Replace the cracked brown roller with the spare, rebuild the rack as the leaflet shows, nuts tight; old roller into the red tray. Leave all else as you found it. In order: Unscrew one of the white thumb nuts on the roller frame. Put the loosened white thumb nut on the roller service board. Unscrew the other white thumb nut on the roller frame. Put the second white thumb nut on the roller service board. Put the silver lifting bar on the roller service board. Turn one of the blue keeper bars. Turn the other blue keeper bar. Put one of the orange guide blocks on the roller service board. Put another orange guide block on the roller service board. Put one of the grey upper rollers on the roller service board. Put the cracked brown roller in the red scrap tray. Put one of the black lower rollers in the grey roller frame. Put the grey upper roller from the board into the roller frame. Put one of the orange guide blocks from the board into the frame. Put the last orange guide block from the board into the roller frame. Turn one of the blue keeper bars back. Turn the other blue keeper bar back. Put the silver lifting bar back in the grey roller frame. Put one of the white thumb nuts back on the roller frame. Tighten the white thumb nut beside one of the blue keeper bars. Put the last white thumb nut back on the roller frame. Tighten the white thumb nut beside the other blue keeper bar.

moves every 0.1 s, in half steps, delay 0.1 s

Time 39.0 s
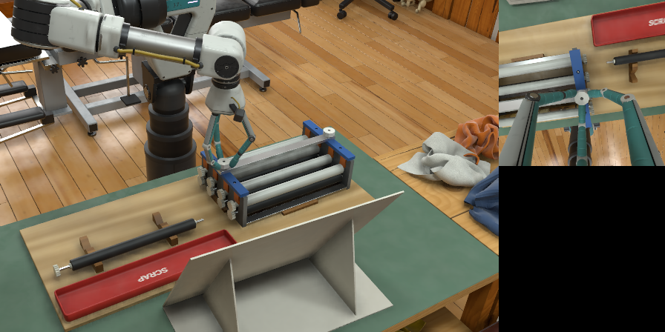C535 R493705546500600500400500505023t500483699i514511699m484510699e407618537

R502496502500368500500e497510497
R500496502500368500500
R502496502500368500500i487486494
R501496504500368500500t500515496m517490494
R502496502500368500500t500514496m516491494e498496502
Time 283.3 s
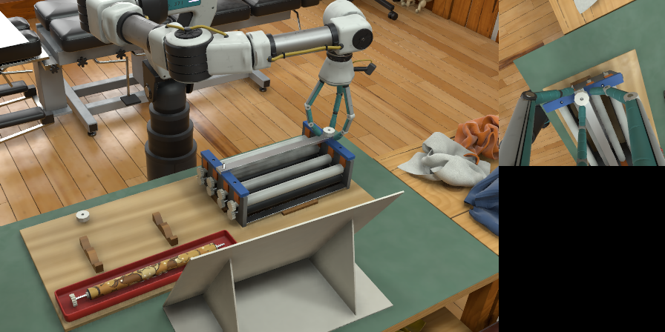C535 R558707585500600500480500402037t500475700i522513700m479513700e475642554

R500498502500370500500
R502498502500370500500
R502498502500370500500
R502500502500370500500
R500500502500370500500
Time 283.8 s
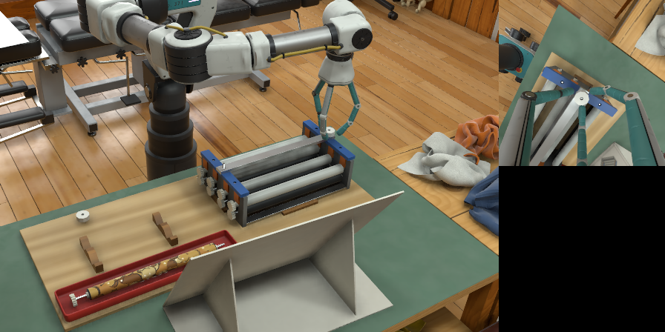C535 R558706585501600500570500429037t500475700i522513700m479513700e475642553

R499500504500370500500
R499498504498376502500
R501498504498412500500
R502498502
R502498502500486500500
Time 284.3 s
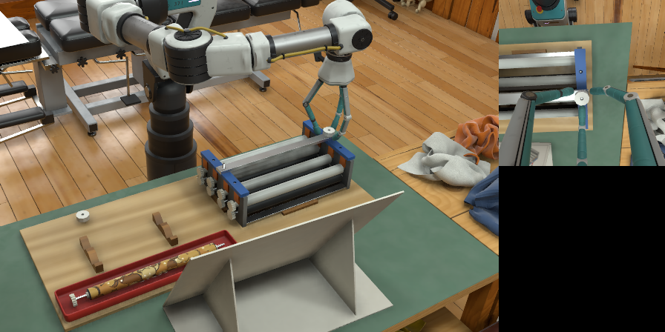C535 R558707585500600500600500503037t500475700i522513700m479513700e475642553

hold
hold
R499498504500504502500t500503500i497498500m502498500
R499498504500514502500t500505500i495497500m504497500
R499498504500552502500t500505500m504497500
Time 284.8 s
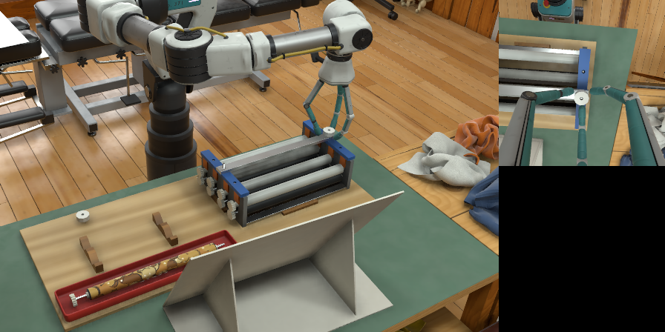C535 R558706585500600500600500508034t500477700i520512700m480512700e475642554

R500498502500592500500t500505500i495497500m504497500
R500498502498622500500t500505500i495497500m504497500
R500500502498632500500t500501500i498499500m501499500
R502500502498634500500t500509497i486495495m512493496
R502500502500634500500t500518493i474488489m523486490
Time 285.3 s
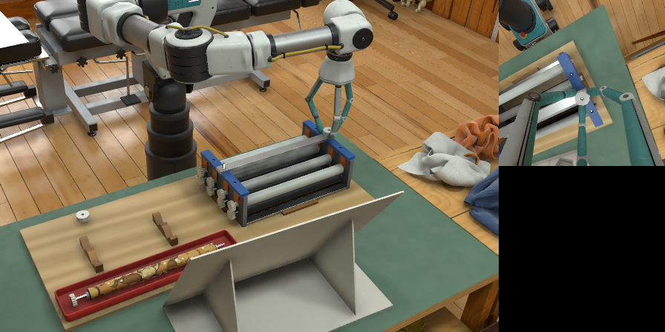C535 R558706585500600500585500447025t500481700i517508701m483510700e475642554

R500498502500634500500t500525490i466484484m531481485
R500498502500634500500t500523491i467485485
R500498500498636500500i467486485m530480485
R500498500498636500500i466487485
R498496502498636500500m529479485
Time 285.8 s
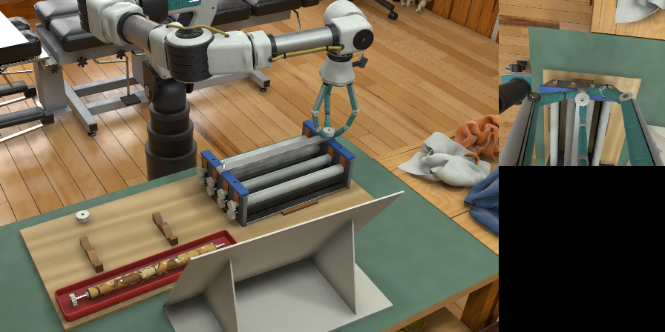C535 R558707585500600500491500400021t500484698i516506699m485511699e475641554

R498496502498634500500
R498496502500634500500i466488485
R498498502500634500500
R497498503500636500500
R497496503498636500500i465489485
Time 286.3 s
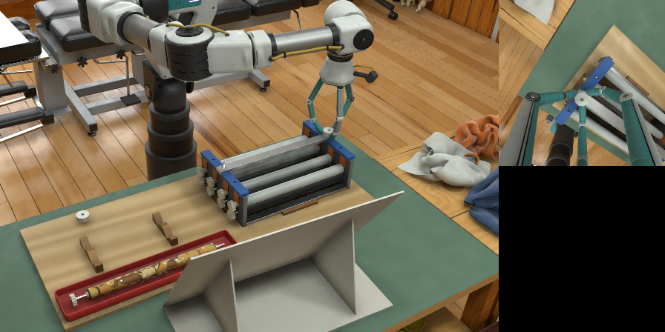C535 R558707585500600500411500455021t500484698i515507699m485510699e475641554

R497496503498634500500
R497496505500634500500
R497498505500634500500e502506500
R499498506500632500500
R499496506500618500500
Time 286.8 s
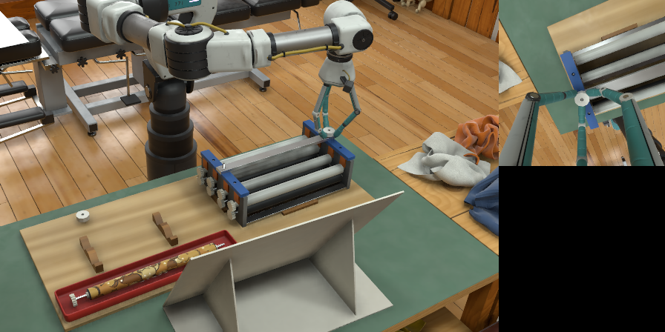C535 R558707585500600500410500543021t500484698i515508699m484509699e475640554

R501496506500604500500
R501496506500592500500
R501498506500588500500t500521492i466489485
R501498506498588500500
R501496506498588500500
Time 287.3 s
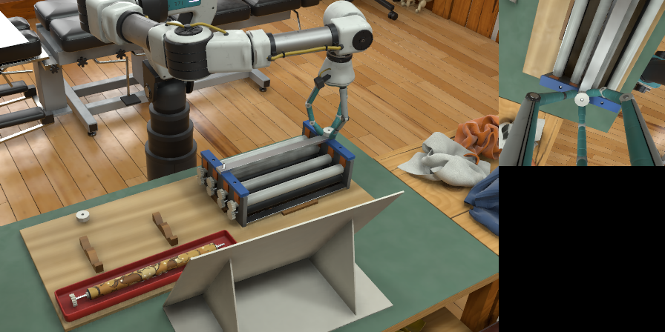C535 R557707585500600500473500596021t500484698i515508699m484510699e475640553

R503496507500586500500
R503496505500586500500
R503496505500586500500
R503496505498588500500i465490485m531481485
R503498505500588500500
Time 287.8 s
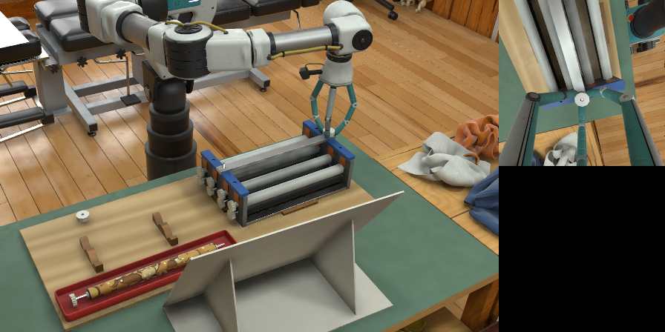C535 R557707585499600500537500593021t500484698i515508699m484510699e475639554

R503498505500588500500
R503498505500586500500i464493485m529478486
R501496504498582500500
R501496504498558500500i462495485m527477486
R502496502500532500500
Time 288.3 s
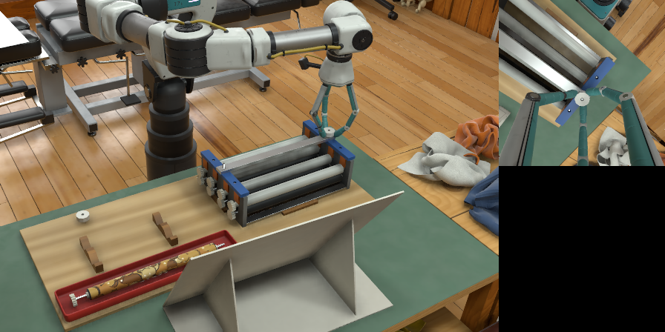C535 R557707585499600500585501553021t500484698i516506699m486512699e475638554

Rt500520493i461497485m527473485
R503496503m527475485
hold
Rt500515495i474491490m522482490
R503498503498496500500t500505498i490498497m508494497
